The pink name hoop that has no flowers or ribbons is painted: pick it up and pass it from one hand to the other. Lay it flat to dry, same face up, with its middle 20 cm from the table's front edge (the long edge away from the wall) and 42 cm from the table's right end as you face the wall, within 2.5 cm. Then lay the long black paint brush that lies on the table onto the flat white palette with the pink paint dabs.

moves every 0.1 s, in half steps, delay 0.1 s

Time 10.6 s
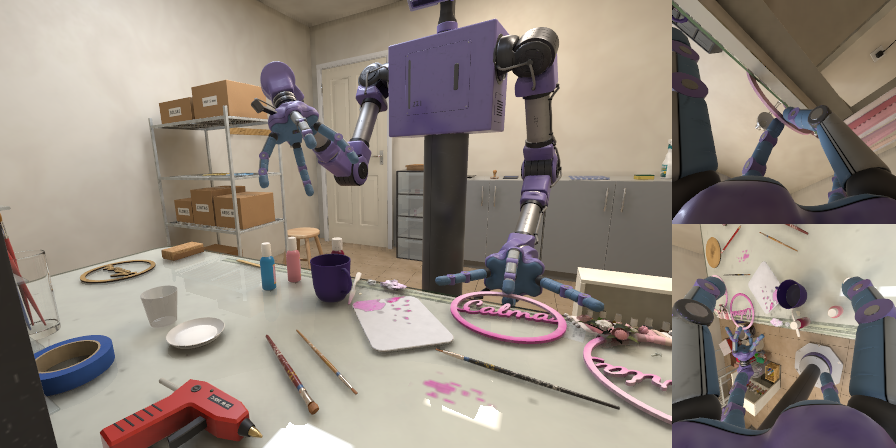C512 R486509444530582451489554584195t500390679i609500679m500609679r391500679 L588575407447500415500600500004t500511679i640500662m500488679r354500658

Lt500498499m500503499
Lt500488492i503500497m500519488r504500503
Lt500478483i499500500m500533474r508500506
Lt500472478i496500503m500539466r508500506
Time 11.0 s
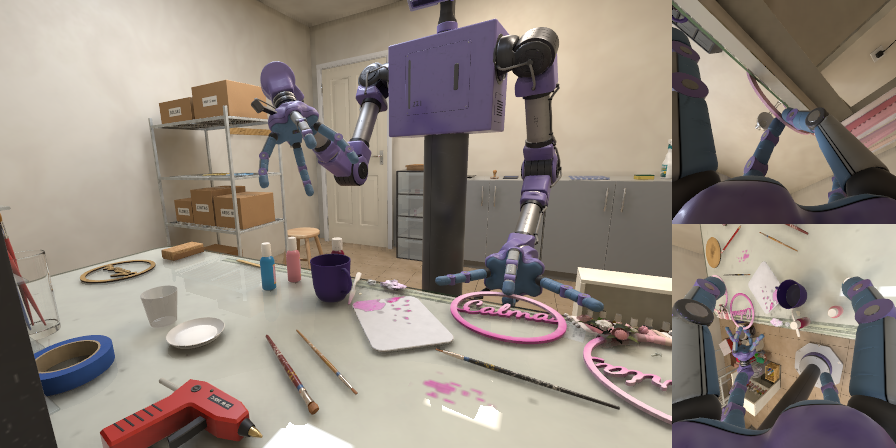C512 R486509444530582451489554584195t500390679i609500679m500609679r391500679 L588575407447500415500600500000t500509679i640500663m500490679r356500659

Li495500504m500538468r508500506
L500492500t500472480i496500503r508500506
L500480500i497500502r508500505
L497466499t500473481r508500505
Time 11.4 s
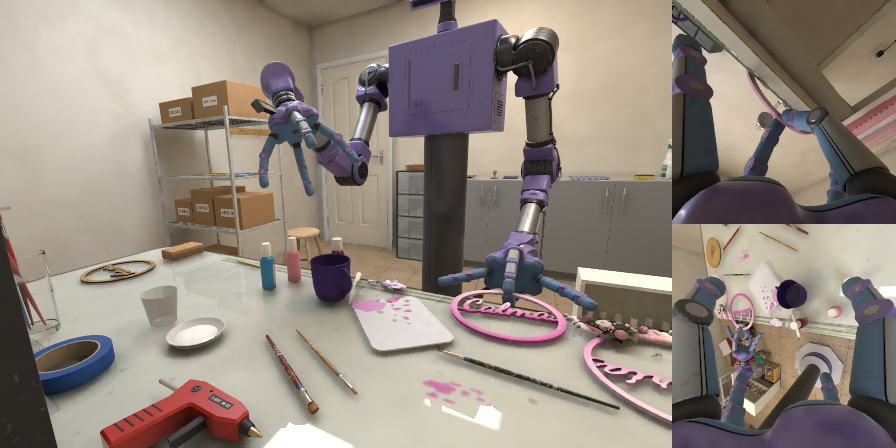C512 R486509444530582451489554584195t500390679i609500679m500609679r391500679 L588574407447500415500600500000t500508678i632500669m500491678r366500666

L495452498501500497500i498500501r508500505
L480444493502502495500t500473480i497500502r507500504
L458440482504506491500i496500502r507500504
L440440474507510487500i496500502r507500504
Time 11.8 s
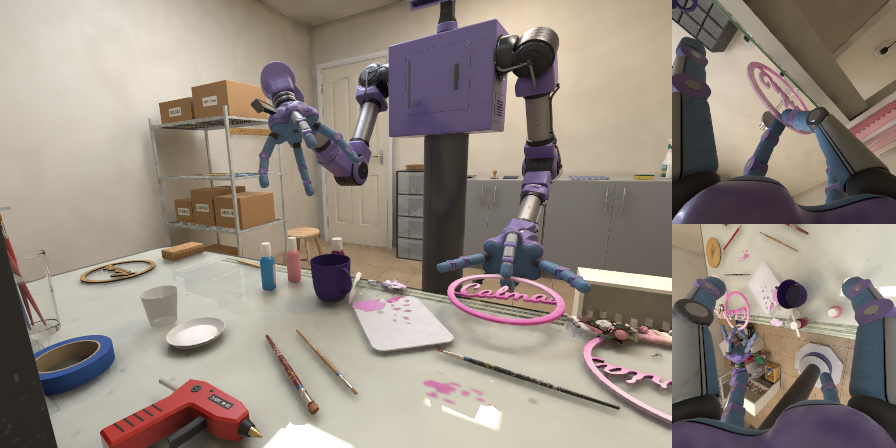C512 R486509444530582451489554584195t500390679i609500679m500609679r391500679 L585564406446502416503600501000t500508678i629500671m500491678r375500672

L430440470507516487500
L430442470507518487500i496500502r506500503
L435446475507520489500i495500503r505500503
L434444480507522489500
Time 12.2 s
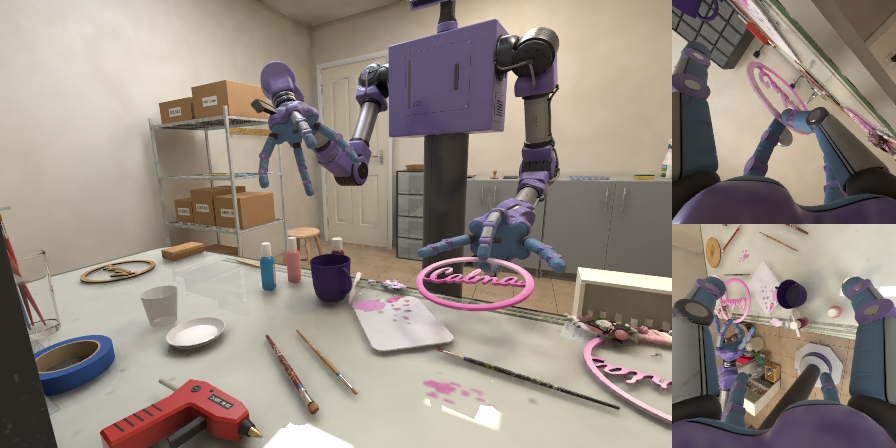C512 R486509444530582451489554584195t500390679i609500679m500609679r391500679 L570552400438512422513599505000t500508678i624500673m500491678r382500676

L429440485506526490500
L426440491504530491500
L427440500503532489500
L430442505501534490500
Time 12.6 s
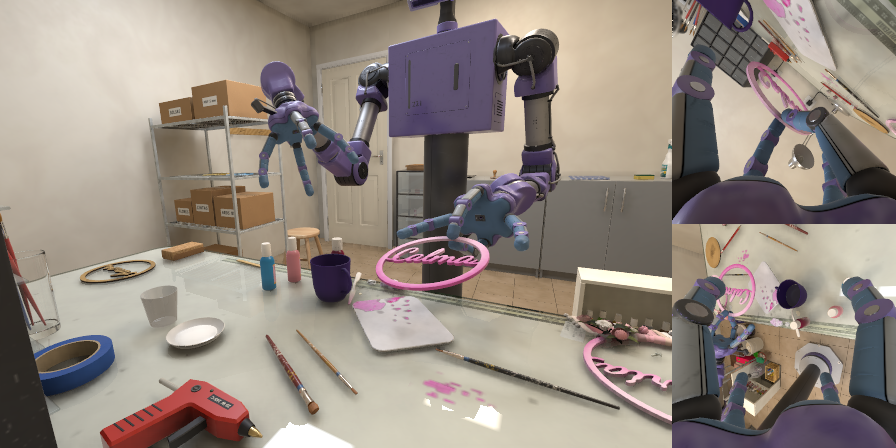C512 R486509444530582451489554584195t500390679i609500679m500609679r391500679 L552538399424521438523597505000t500508678i620500676m500491678r385500677

L435448511500534488500
L439454514500534488500
L444460518499534489500
L448464518499534489500
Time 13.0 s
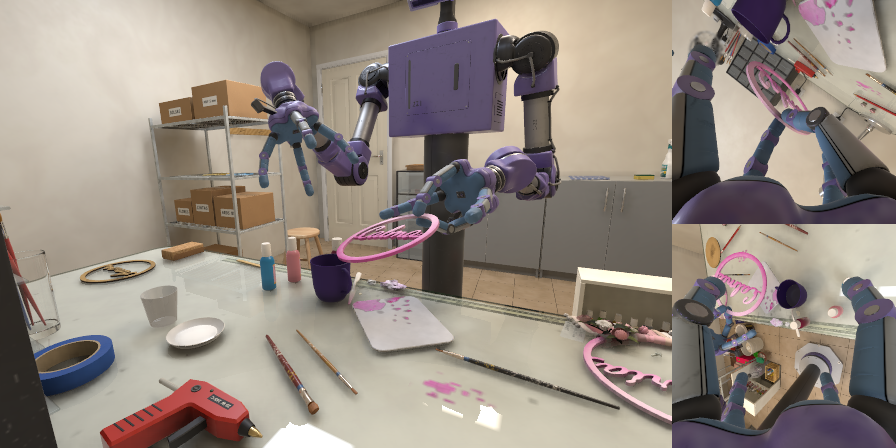C512 R486509444530582451489554584195t500390679i609500679m500609679r391500679 L540529402415527455530595500000t500508678i620500676m500491678r385500677

L452468520499534489500
L454472519498534488500
L455478521498534488500
L456480520497532490500
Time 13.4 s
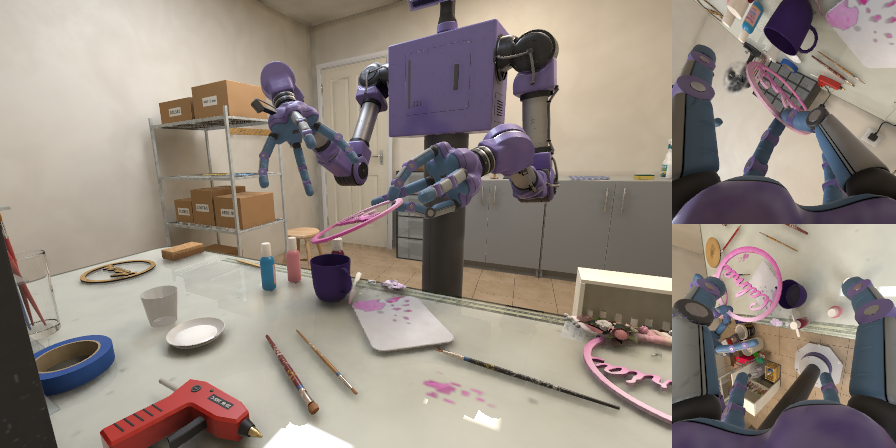C512 R486509444530582451489554584195t500390679i609500679m500609679r391500679 L530523407409534476537592490000t500508678i620500676m500491678r385500677

L461482520497532490500
L463484521497534490500
L463482521497534490500
L465482520497534490500
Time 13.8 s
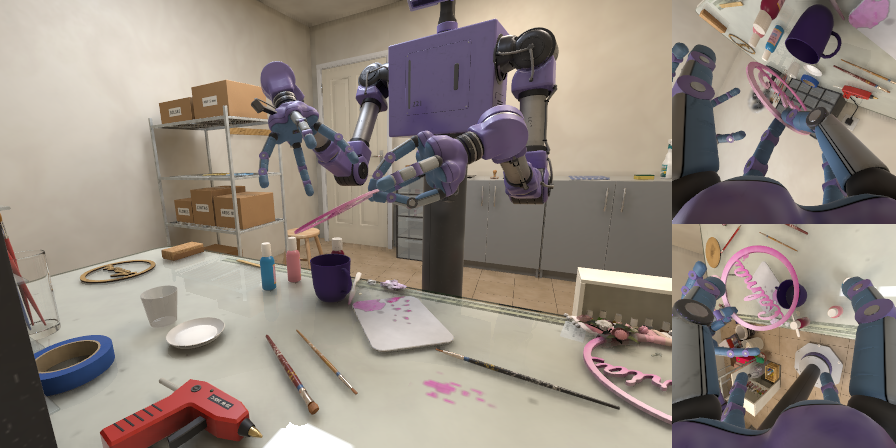C512 R486509444530582451489554584195t500390679i609500679m500609679r391500679 L521519413408540496540589478000t500508678i620500676m500491678r385500677

L468482520497534490500
L469482522497534490500
L471480521497534490500
L475478521496532493500
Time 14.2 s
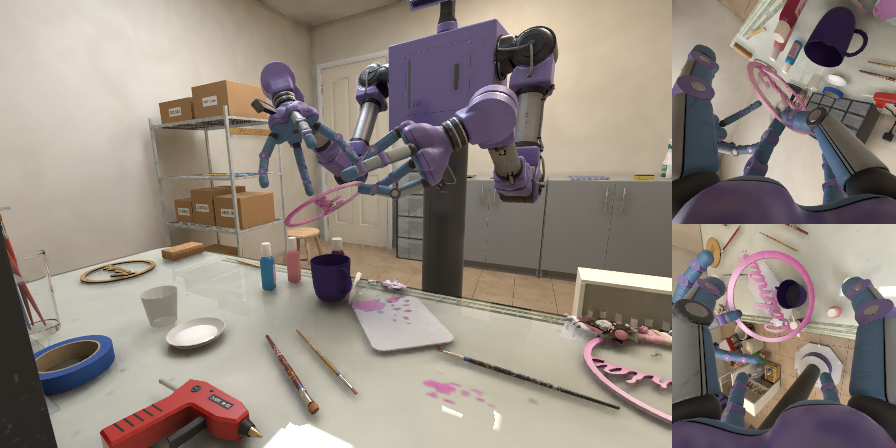C512 R486509444530582451489554584195t500390679i609500679m500609679r391500679 L515516418413546517539585465000t500508678i620500676m500491678r385500677

L479478523496530493500
L482478524496528493500
L484480521497526495500
L488486516498522497500
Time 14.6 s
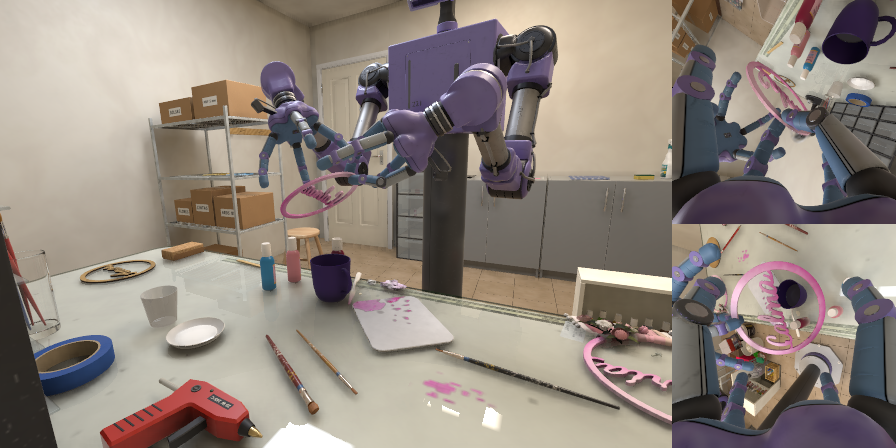C512 R486509444530582451489554584195t500390679i609500679m500609679r391500679 L510511424422552535534582454000t500508678i620500676m500491678r385500677

L491490512499516498500
L493492508502510499500
hold
hold
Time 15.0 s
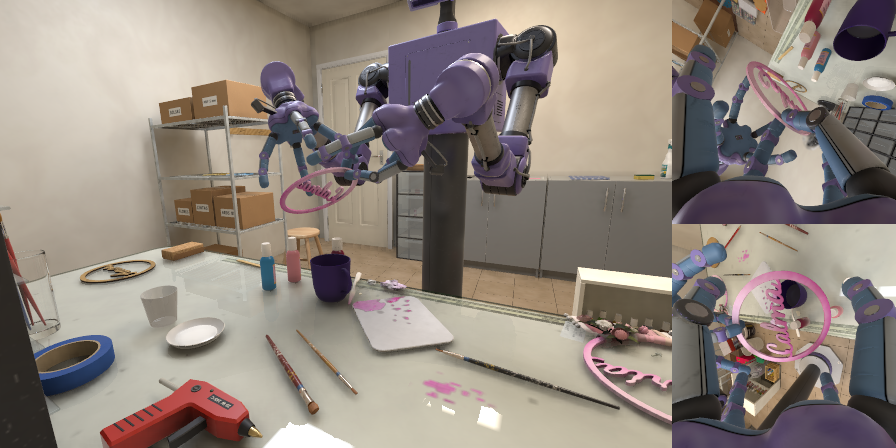C512 R486509444530582451489554584195t500390679i609500679m500609679r391500679 L509509426426553542531582451000t500508678i620500676m500491678r385500677

hold
R504510495499500498500
R509520488
R512528484499500498500
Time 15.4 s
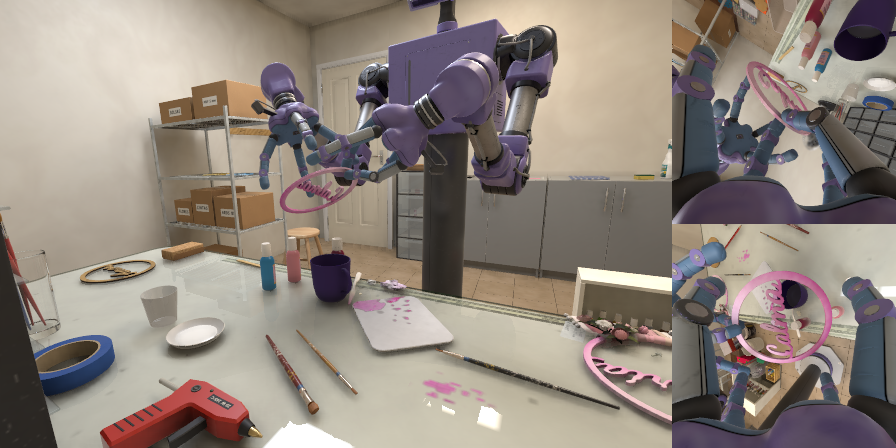C512 R487510443531582451490554584195t500390679i609500679m500609679r391500679 L509509426426552542531582452000t500508678i620500676m500491678r385500677

R512530481498498497500
R512532481
R514532480497500499500
R513528483
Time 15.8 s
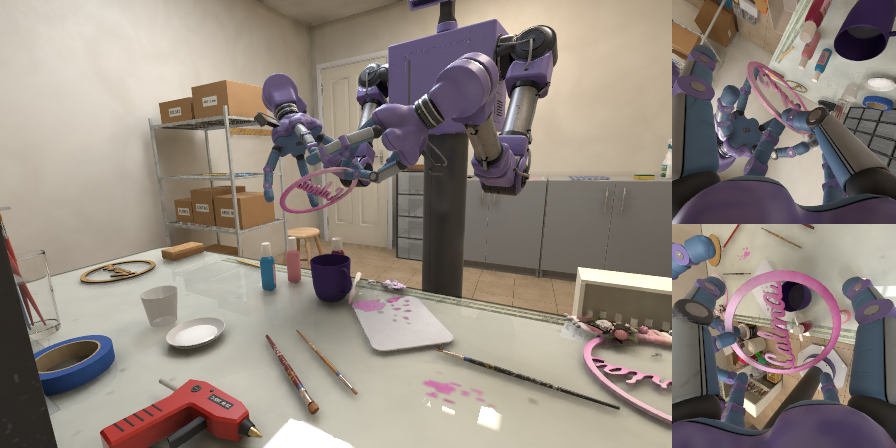C512 R489516439533581451490555583195t500390679i609500679m500609679r391500679 L509509426426552542531582452000t500508678i620500676m500491678r385500677

R509524488
R505512493
hold
hold
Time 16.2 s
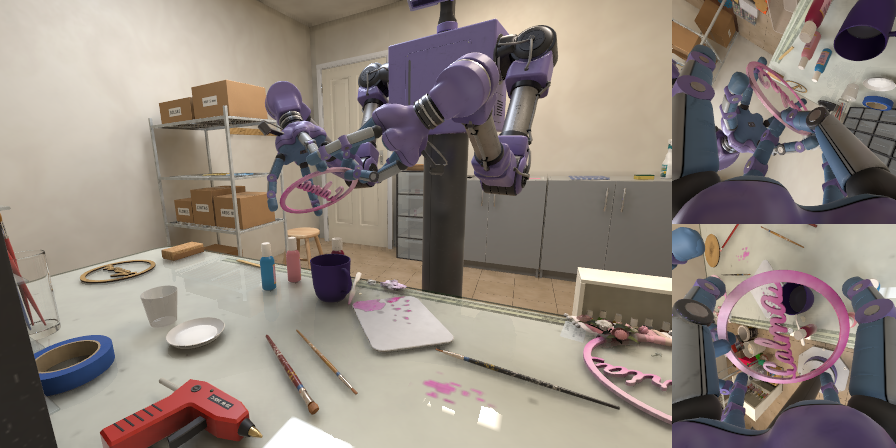C512 R491520437533580450490555583195t500390679i609500679m500609679r391500679 L509509426426552542531582452000t500508678i620500676m500491678r385500677

Rt500505500i495500500m500495500r505500500
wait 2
Rt500503500i496500500m500496500r504500500
Rt500503500i496500500m500496500r504500500
Rt500503500i496500500m500496500r504500500
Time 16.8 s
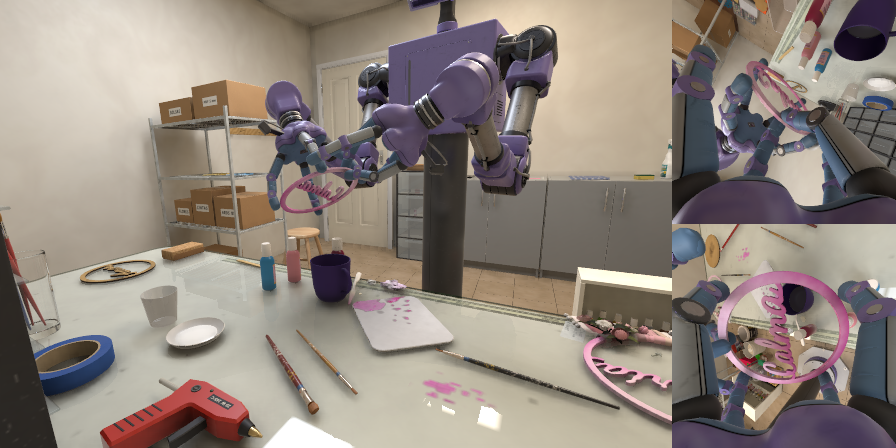C512 R491520437532580450490556583187t500396679i603500679m500603679r397500679 L509509426426552542531582452000t500508678i620500676m500491678r385500677

Rt500498500i501500500m500496500r499500500
Rt500501501i496500501m500497501r504500501
Rt500507502i488500503m500489503r512500503
Rt500514503i480500504m500481504r521500504
Rt500514502i479500503m500479503r521500503
Ri479500503r521500503
hold
Rt500513503
hold
Lt500479486m500530478
Lt500493496m500511494
Lt500501500m500499500
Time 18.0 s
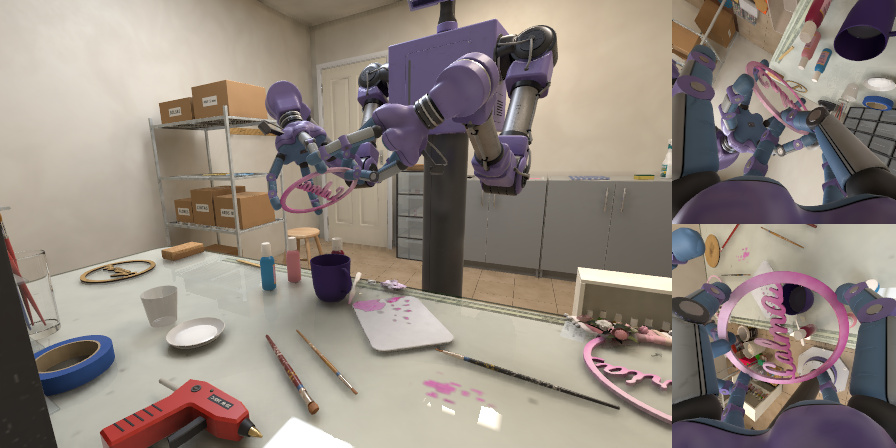C512 R491520437532580450490556583181t500398679i600500679m500599680r400500679 L509509426426552542531582452000t500509678i620500676m500490679r385500677

Lt500503500m500497500
Lt500505499m500495499
Lt500514500i512500492m500487499r485500492
Lt500513500i519500488m500488500r483500491
Lt500508501i519500487m500492501r483500490
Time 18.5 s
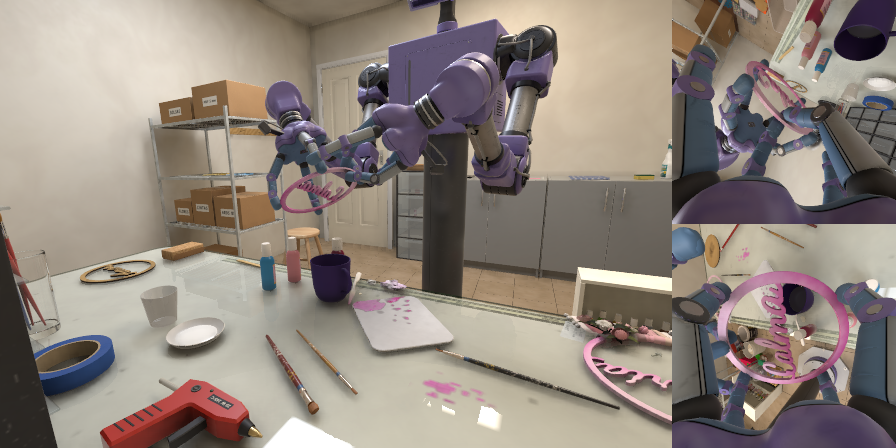C512 R491520437532580450490556583181t500398680i600500679m500599680r400500679 L509509426426552542531582452010t500515678i622500675m500485678r382500676

Li514500489r485500489
Lt500499500i506500495r487500490
L502498499i509500492r489500491
L510492494r493500494
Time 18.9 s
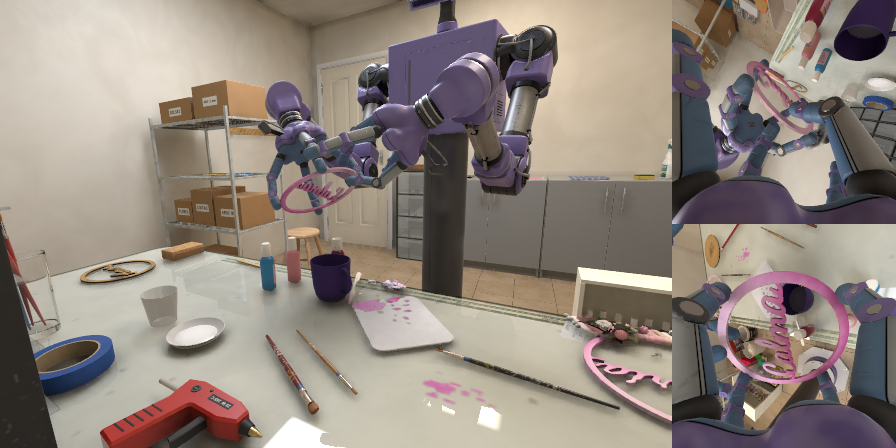C512 R491520437532580450490556583181t500398680i600500679m500599680r400500679 L509509426426552542531582452027t500523679i638500664m500477679r361500663

L524484486i505500496
L540480473502494495500i504500496
R497500499 L550484463502490487500i503500497
R488500500500502504500 L545500458504484482500i501500499
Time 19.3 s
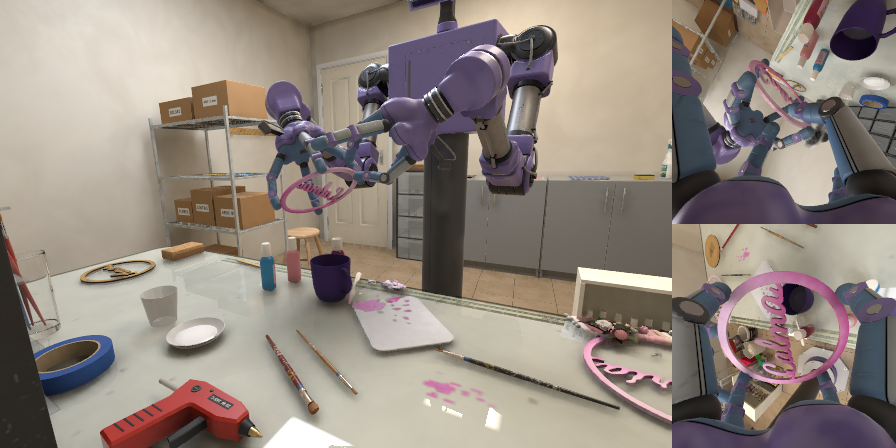C512 R491520437532580450490556583181t500398680i600500679m500599680r400500679 L514506423426553541533582452026t500523679i645500659m500477679r355500658

R476498502500506509500 L536516459506478478500
R459496505500508516500 L532522459505474476500
R445496508498510522500 L530522460503472477500
R430496510497514527500 L530524460503470477500
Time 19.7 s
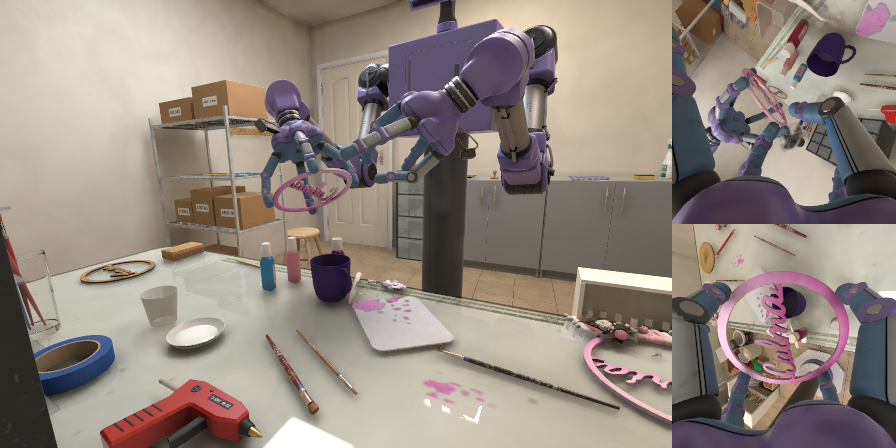C512 R486520437526582449490555583181t500398679i600500679m500599680r400500679 L523509414429563532551577462026t500523679i646500657m500477679r355500658

R417496512495516532500 L530524460503470477500
R407500514497516536500 L532524459503470480500
R403506516500514537500 L532524459501468481500
R400514518502512536500 L530524460501468481500
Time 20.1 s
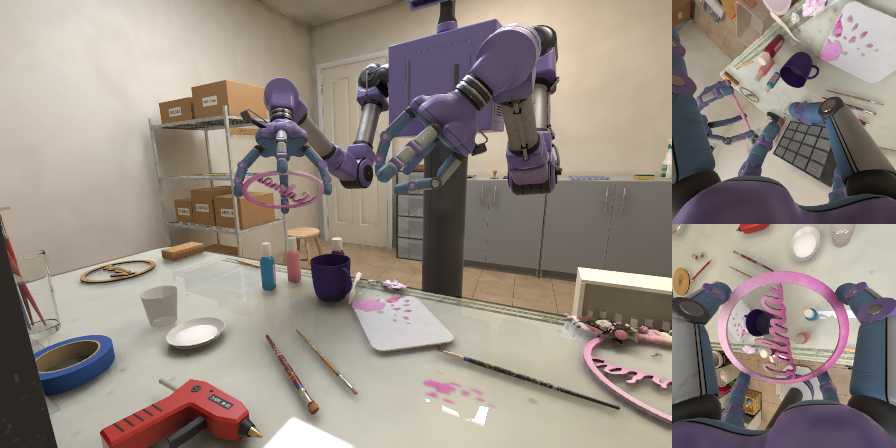C512 R465520440498584446485553583181t500398679i600500679m500599680r400500679 L531515403435574516571567479026t500523679i646500658m500477679r355500658

R398522519503510533500 L528524461500468484500
R400536518507510528500 L530524460501466486500
R405548519510508522500 L532524459499466487500
R411560518515508514500 L532524459498466488500
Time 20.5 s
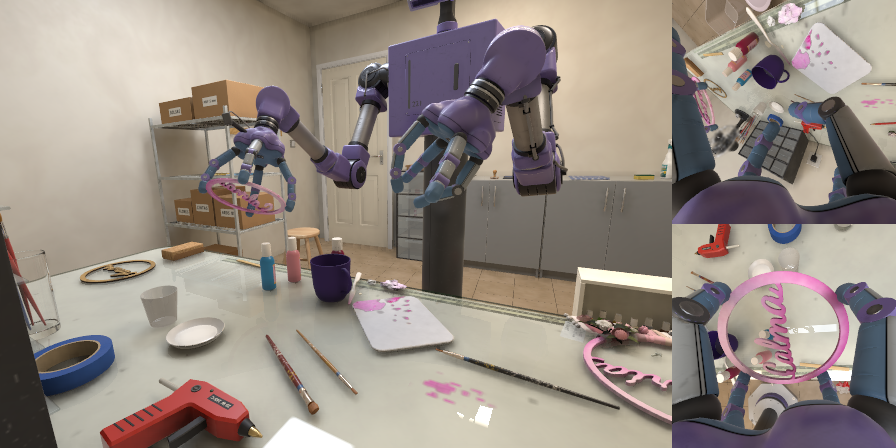C512 R446524444478583449480548586181t500398679i600500679m500599680r400500679 L536519396441580504580559496026t500523679i646500658m500477679r355500658

R417570519518510508500 L530524460499466489500
R425578522520512498500 L530524460497464490500
R433584524522514490500i479501503m499481503r521501503 L530524460495464491500
R443584525525514483500 L531524462494464494500
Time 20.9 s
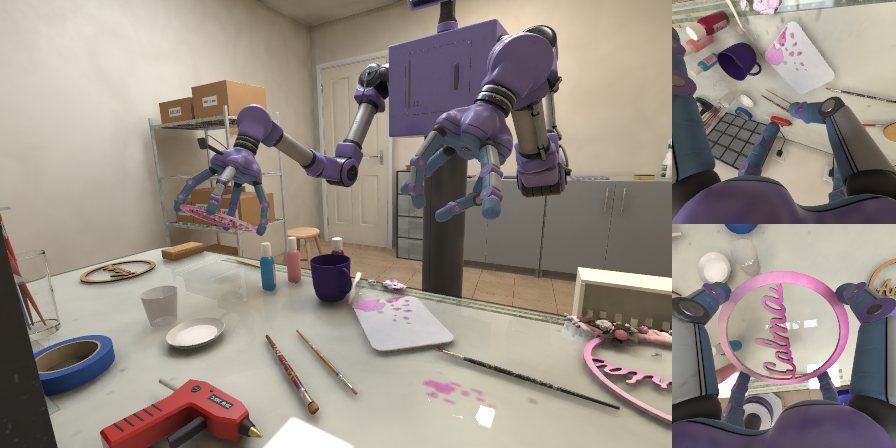C512 R428538448471587461484536592181t500398679i600500679m500599680r400500679 L543525386449585489583553517026t500523679i646500658m500477679r355500658

R456580520528514480500 L532526459495464496500
R468570513527510478500 L528524461495466496500
R477558504525506479500 L528522464494468497500
R486546499523502480500 L527522466493470499500
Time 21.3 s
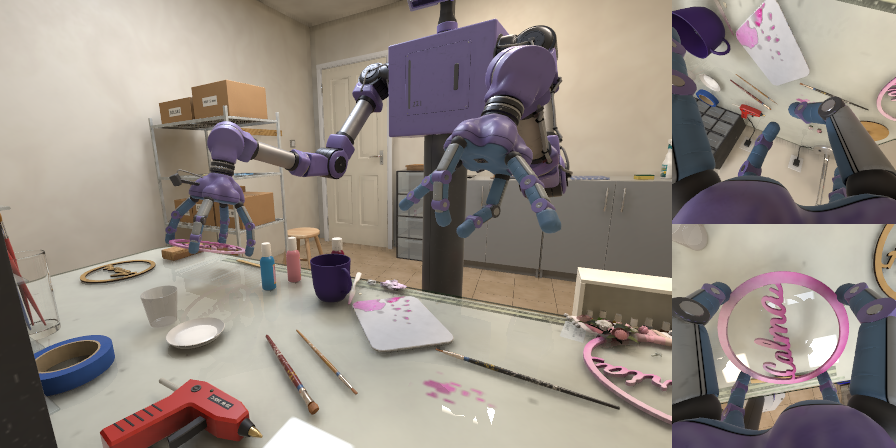C512 R418557453484597483497517599181t500398680i600500679m500599680r400500679 L551530376458586472577550539026t500523679i646500658m500477679r355500658

R492538493520502482500 L525522467493470499500
R496534493516500484500 L523520468493472499500
R497534495512500489500 L524518470492474502500
R498536497509500492500 L524518473493474504500
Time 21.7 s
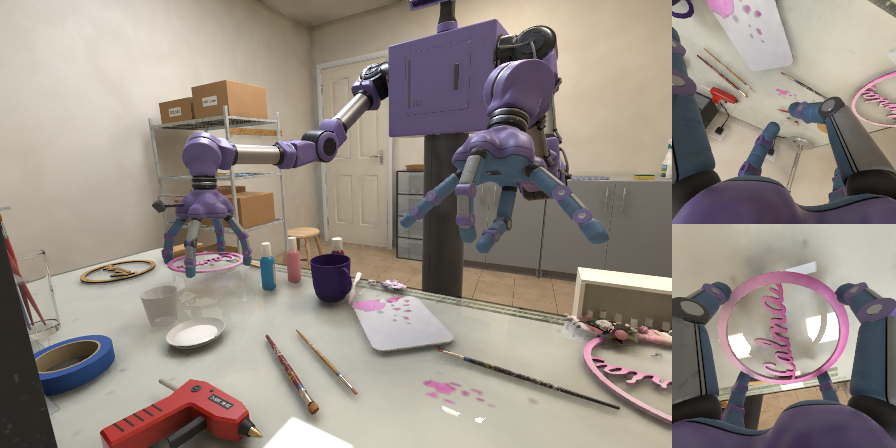C512 R416565453496600496500504600181t500398680i600500679m500599680r400500679 L556534369464585461569552550026t500523679i646500658m500477679r355500658

R499532498504500495500 L518514476495478503500
R500524500 L511510482496486500500
R501514502 L507506492496494500500
hold
